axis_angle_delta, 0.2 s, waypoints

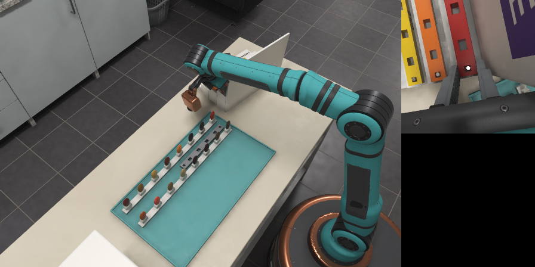R 748 44 114, -14 -46 -87, -99 6 13, 26. Base. Camera 150 753 1096, 42 -41 -81, -70 -72 0

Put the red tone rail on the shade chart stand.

position: 0.2 0.0 0.0; rotation: 0.63 -0.77 0.00 0.4; gripper: 4.1
base: 0.0 0.0 0.0
